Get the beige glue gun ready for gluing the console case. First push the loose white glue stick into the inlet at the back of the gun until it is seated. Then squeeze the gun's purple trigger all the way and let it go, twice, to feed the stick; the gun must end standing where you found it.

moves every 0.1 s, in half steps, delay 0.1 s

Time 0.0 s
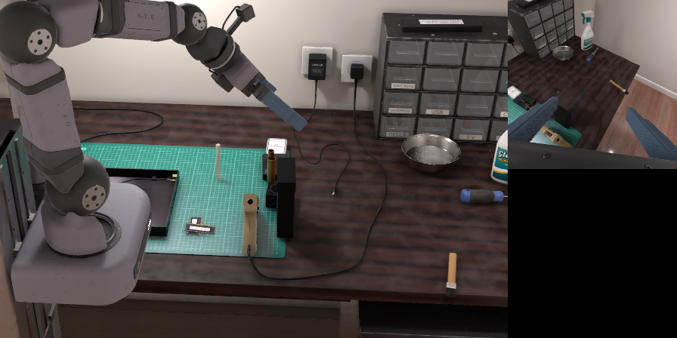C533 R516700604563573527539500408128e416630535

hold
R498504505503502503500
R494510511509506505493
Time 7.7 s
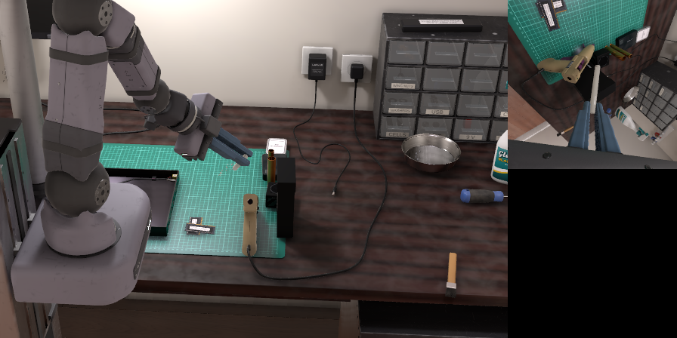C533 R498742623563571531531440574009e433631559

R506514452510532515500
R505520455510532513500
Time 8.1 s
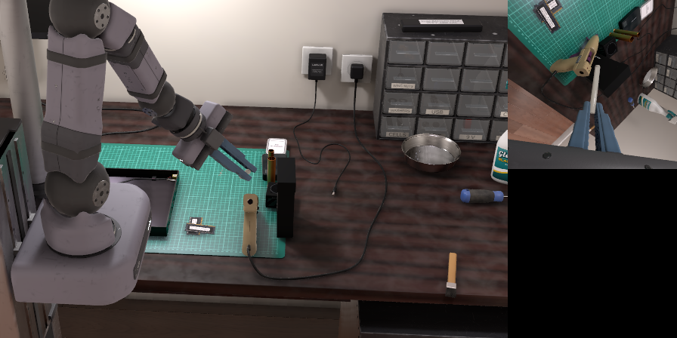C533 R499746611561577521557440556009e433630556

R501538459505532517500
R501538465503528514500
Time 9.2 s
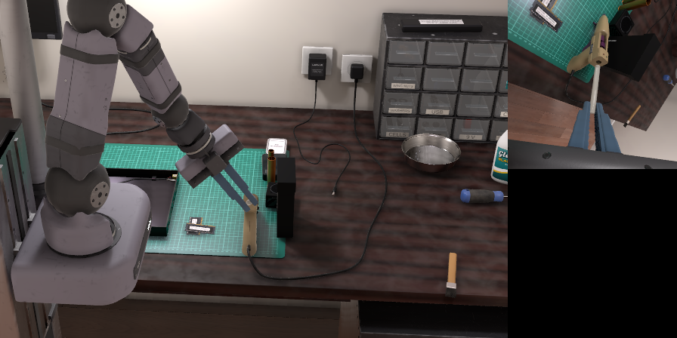C533 R499757603553584508578447535009e438632562

R502504510
R501504508
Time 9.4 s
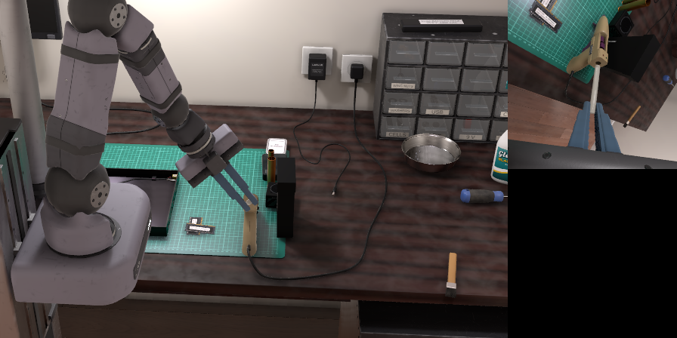C533 R499757604553584508578447535009e439632563

R500502506
R500504506
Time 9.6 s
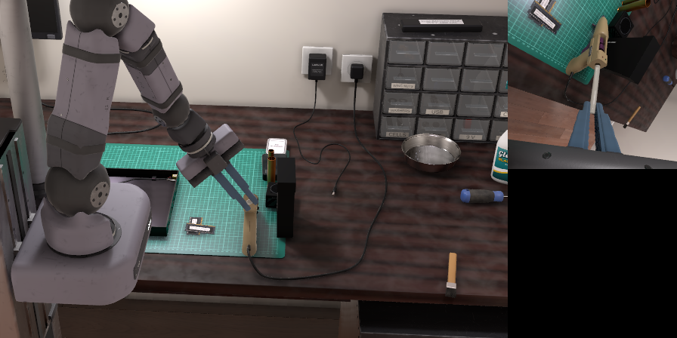C533 R500757604553584508578447535009e439633564

R499506509
R500506511
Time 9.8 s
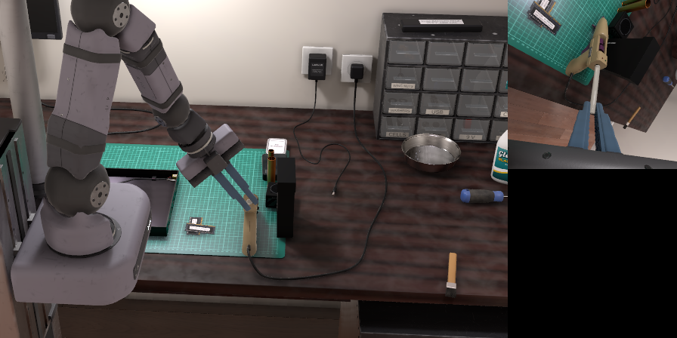C533 R500758605553584508578447535009e439633564

R499506509
R499506509
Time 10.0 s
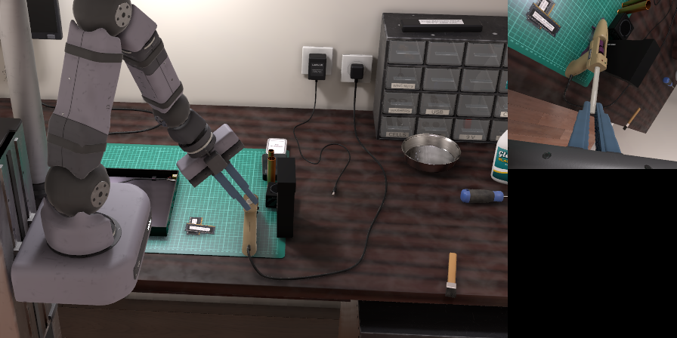C533 R500758606553584508578447535009e440633565

R499506509
R501506508
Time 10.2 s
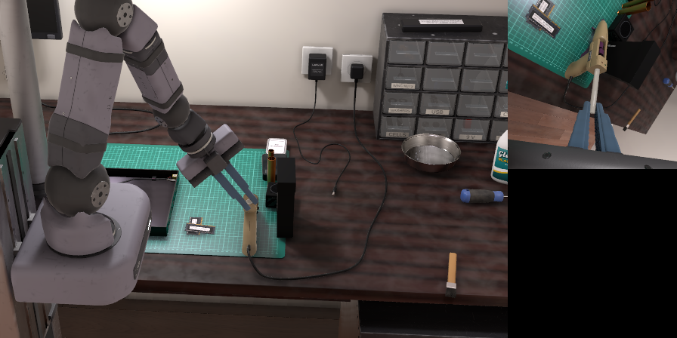C533 R499759607553584508578447535009e440634567

R502506510
R500506511
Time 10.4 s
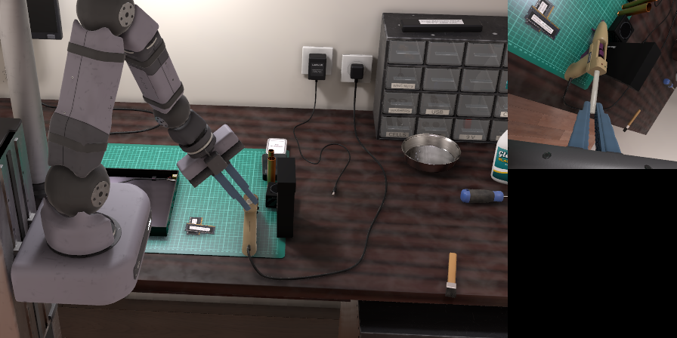C533 R500760608553584508578447535009e441634568

R499506509
R499506509
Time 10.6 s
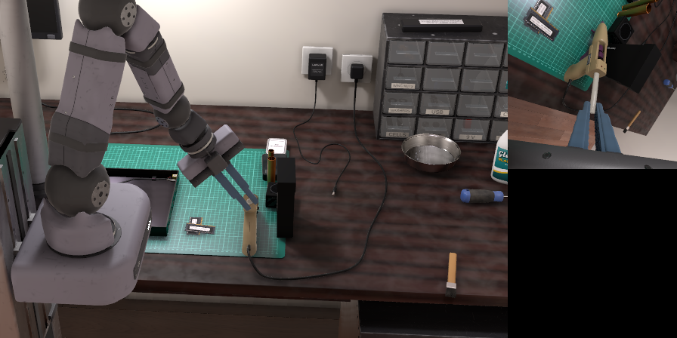C533 R500761609554584508578447535009e441635569

R500506511
R500506511
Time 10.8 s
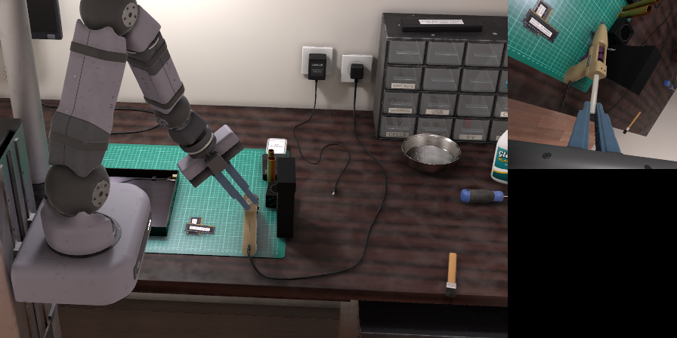C533 R500761610554584508578447535009e441635570

R500506511
R499506509500500500500
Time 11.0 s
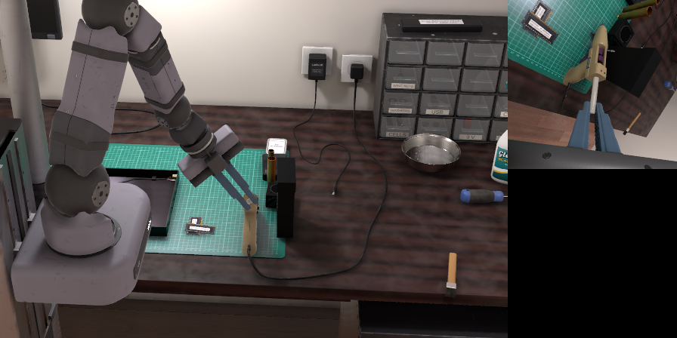C533 R500762612554584508578447535009e442636572

R499506509
R499506509
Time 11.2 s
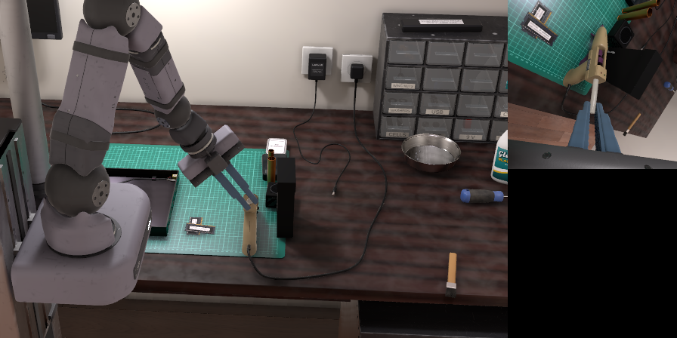C533 R499763612554584508578447535009e442636572

R502506510
R502506510
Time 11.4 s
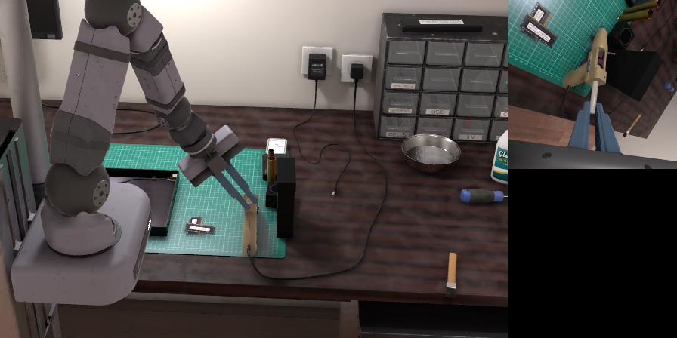C533 R500763613554584508578447535009e443637574

R501508513
R500508511
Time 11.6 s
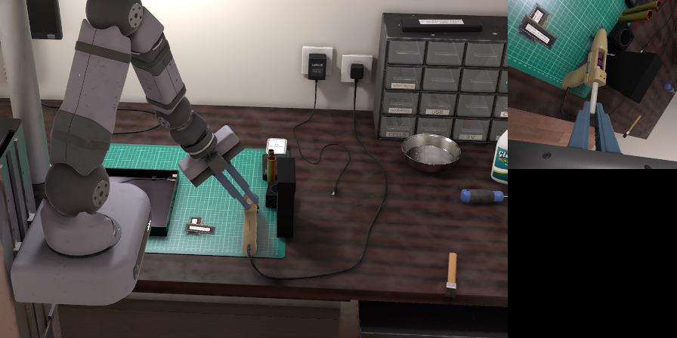C533 R500764614554584508578447535009e443637574

R499506509
R499506509
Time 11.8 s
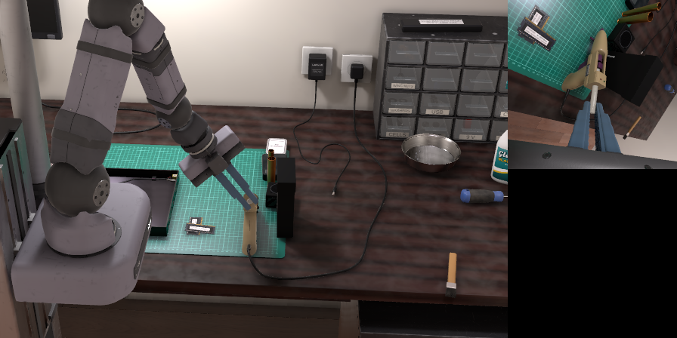C533 R500765616554584508577447535009e444638576

R501506508
R501506508
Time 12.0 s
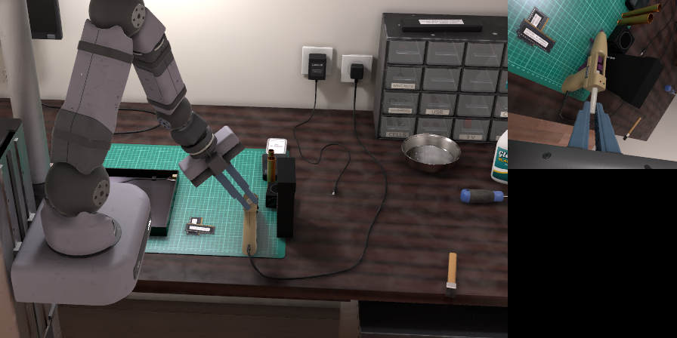C533 R500766616554584508578447535009e444639577

R499506509
R500506511
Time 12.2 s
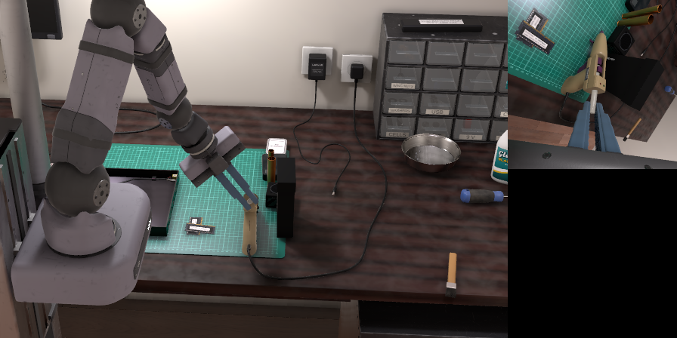C533 R500766617554584508578447535009e444640578

R500506511
R500506511
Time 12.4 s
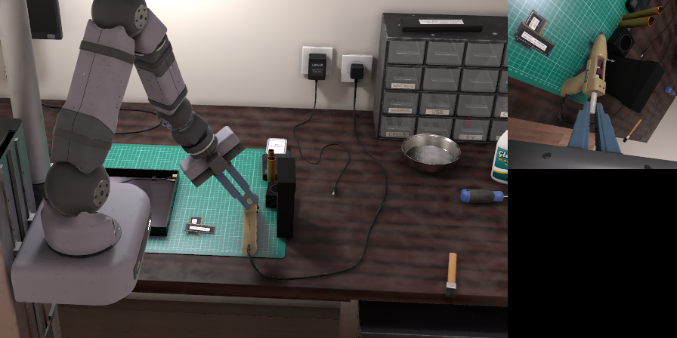C533 R500767618554584508578447535009e444640579

R500506511
R500506511
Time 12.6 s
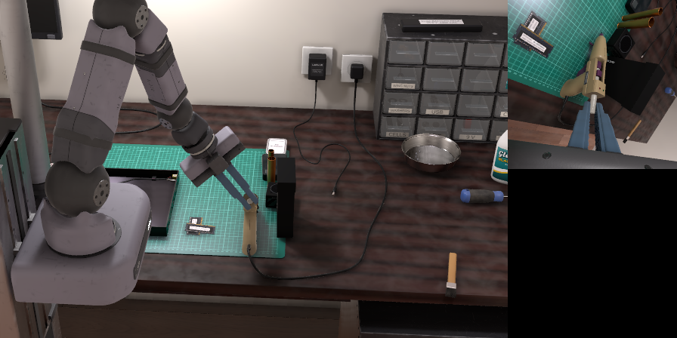C533 R500768619554584508577447535009e444641580

R500508511
R500506511
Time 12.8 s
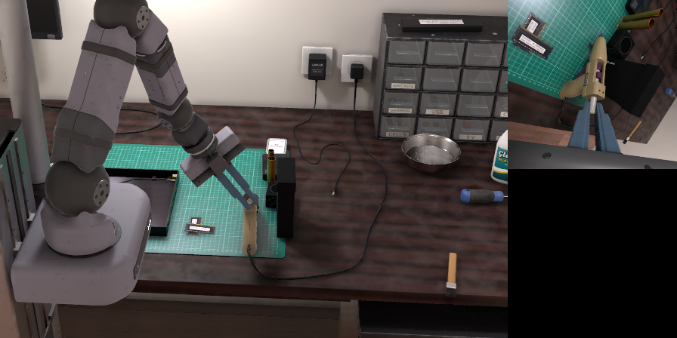C533 R500768620554584508577447535009e445641581

R500504506
hold
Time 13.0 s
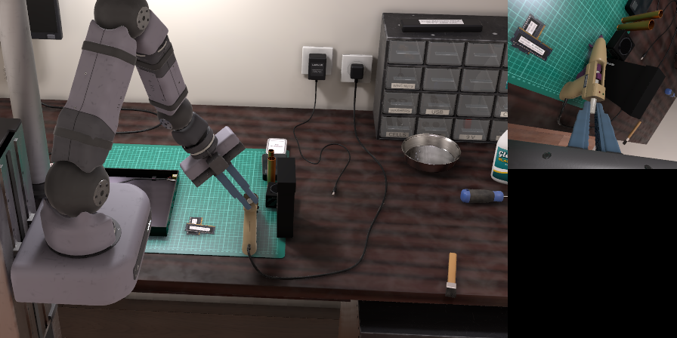C533 R500769621554584508577447535009e445642582

hold
R500500500500500500521
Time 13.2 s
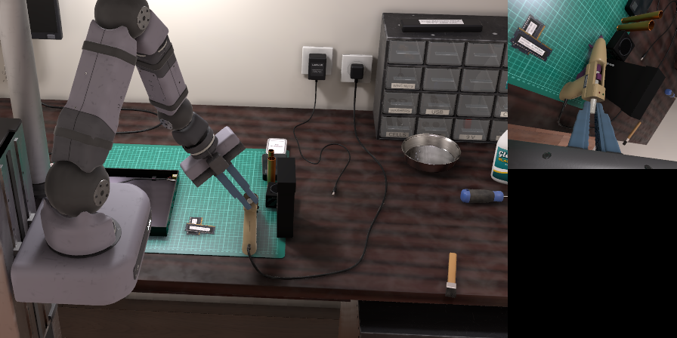C533 R500769621554584508577447535009e445642582

R499498498500500500530
R497492497
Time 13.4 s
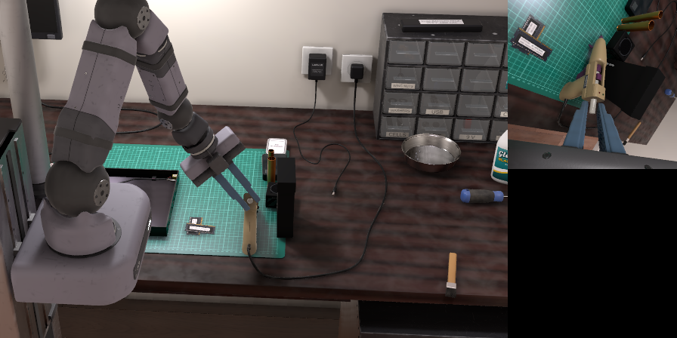C533 R500769621554584508577447535039e445642581

R490486497499502498518
R485484500499506492500
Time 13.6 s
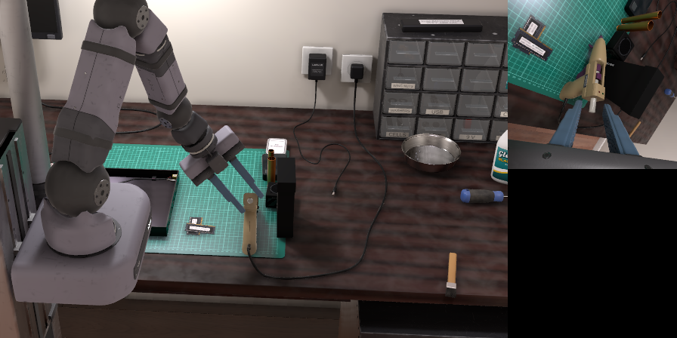C533 R499768621554584508577447535054e444641581

R484490502498512486513
R487502505500516478500
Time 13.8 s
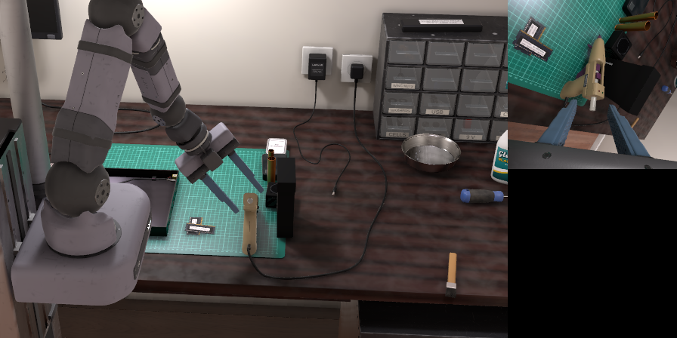C533 R497766621559581505576443532070e441641582

R491510510504518472511
R492514512509516468500
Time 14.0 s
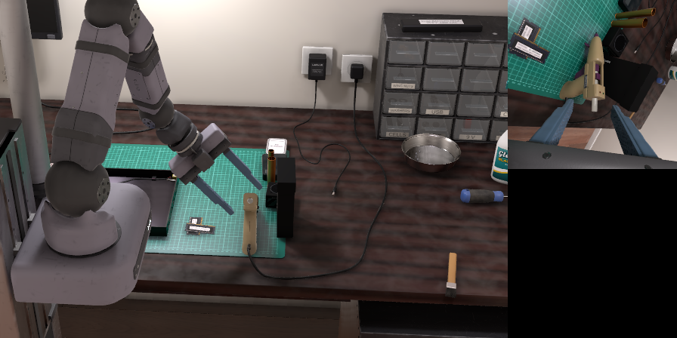C533 R496767622567574501571435526081e439645588

R491514515510512466511
R491516515514508466500
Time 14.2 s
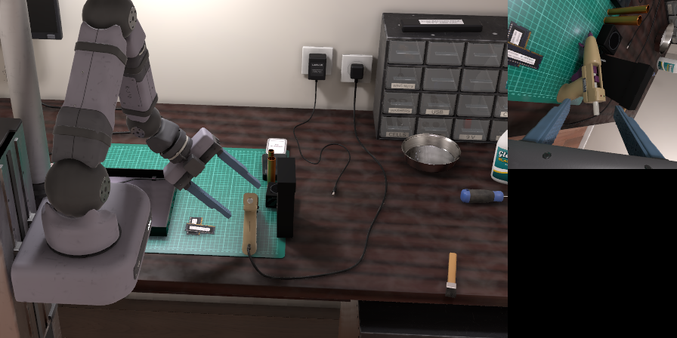C533 R495768623576565500563425520092e436650595

R493516516517506467511
R497516514520504468500
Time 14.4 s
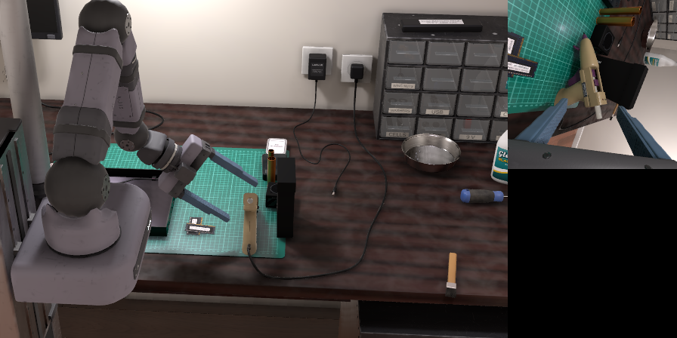C533 R494770625584555502554417514103e433657602

R499516513522502469509
R500516511525500471500
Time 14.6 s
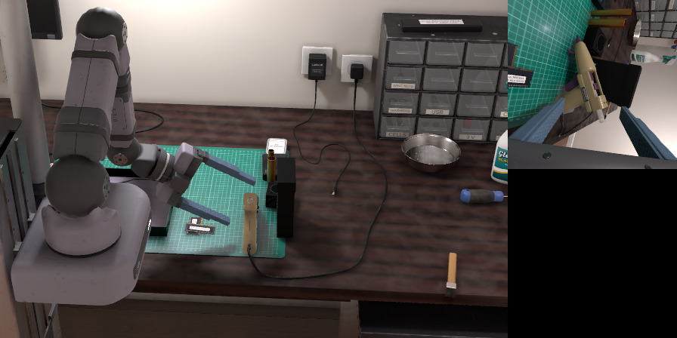C533 R494771626588547505546412508113e431661605

R502514510526498474509
R504512509527496476500
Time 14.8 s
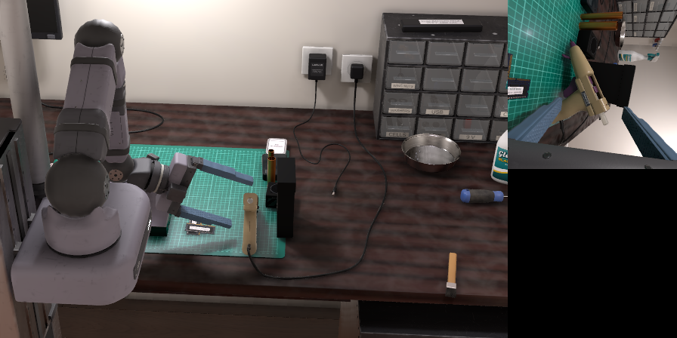C533 R494773627594534510534406498121e428673612

R506508509527496481503
R504506505520496485500
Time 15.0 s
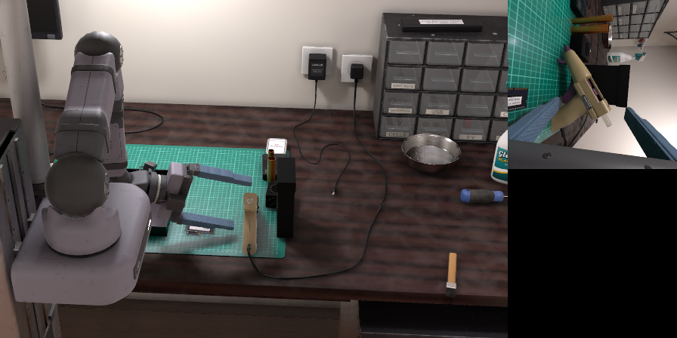C533 R495774628595527514528405491124e427677613

R503504503514498492500
R503502501507500497500
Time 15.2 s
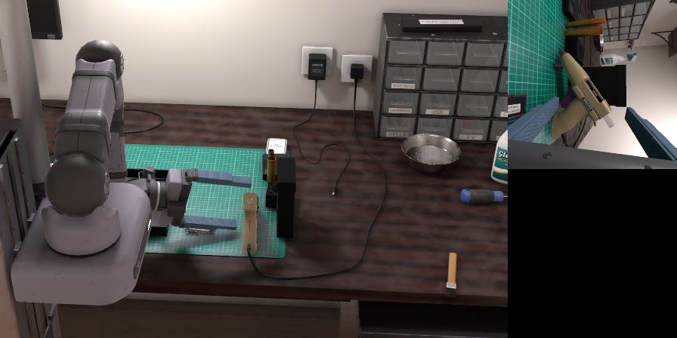C533 R495775629596521516524404484124e427682615

hold
hold
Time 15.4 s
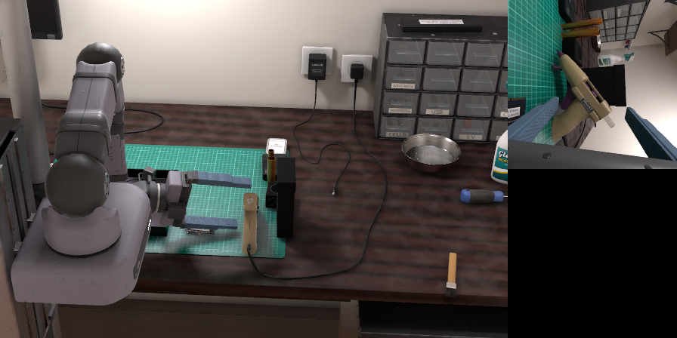C533 R496775629596520517523404482124e427683616

R504506500500500500497
R512512502499500498500
R519516505499500498497
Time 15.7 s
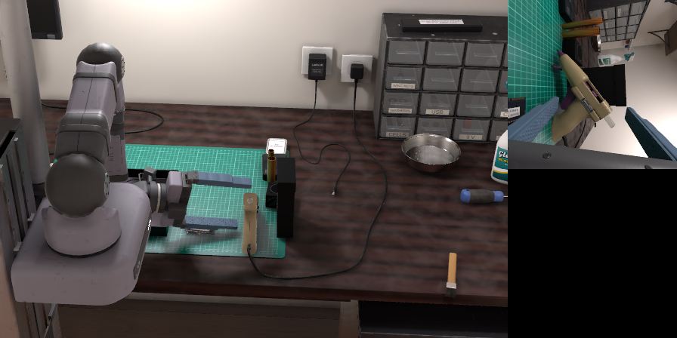C533 R496775629596520517523404482121e427684616

R525518507
R525514507500500500497
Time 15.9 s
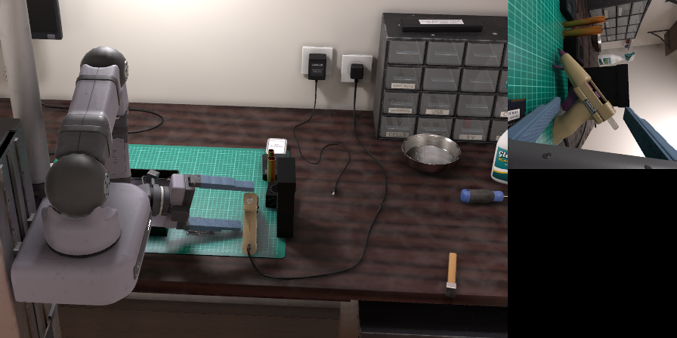C533 R498777629597519517522404482118e429686616

R524506505
R519502503
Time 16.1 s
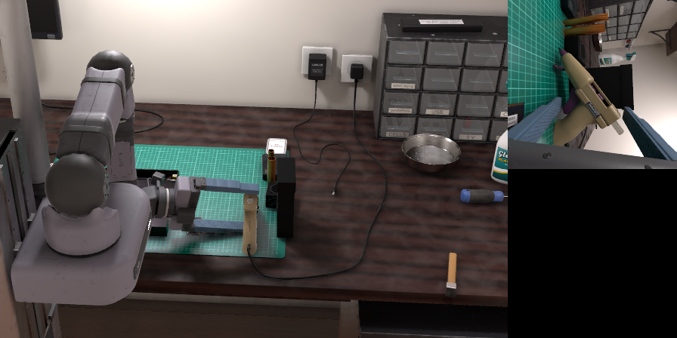C533 R501779630597519516522404482115e433688617

R512502502500498500497
R505504502
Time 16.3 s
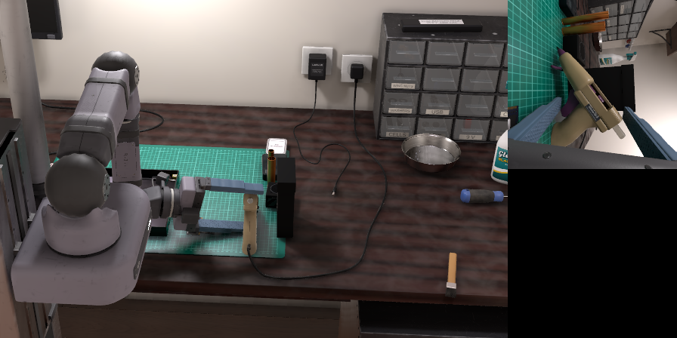C533 R503779631597520517523404482112e434688616

R501504502500500500497
hold
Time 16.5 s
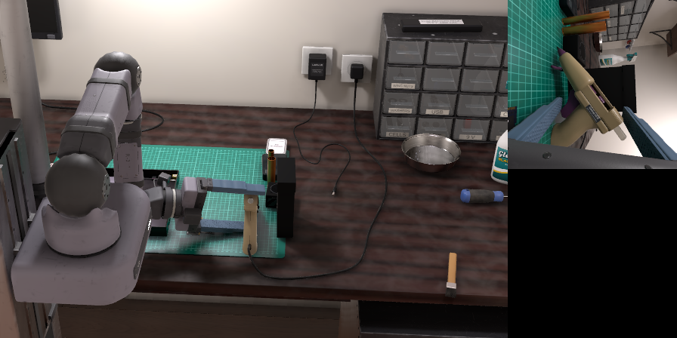C533 R503779631597519517522404482112e435689616

hold
R500500500500500500497
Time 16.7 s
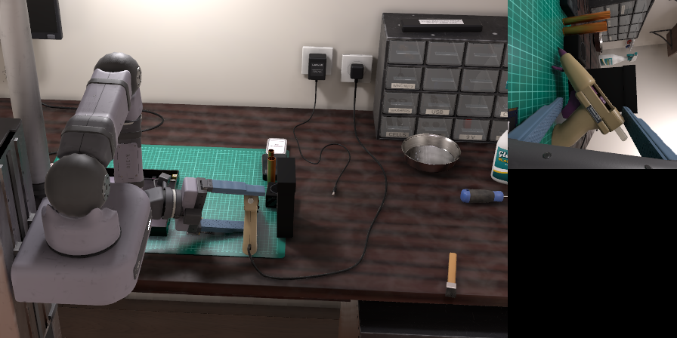C533 R503780631597520517522404482109e434689617

hold
R500500500
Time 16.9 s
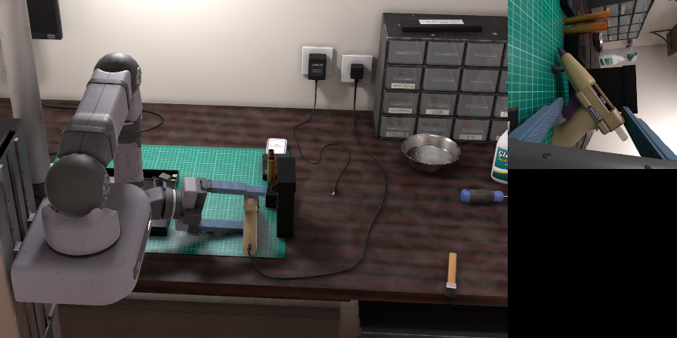C533 R503780631597520517522404482108e434689617

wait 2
R499502498496500500490
R500502496491500499490
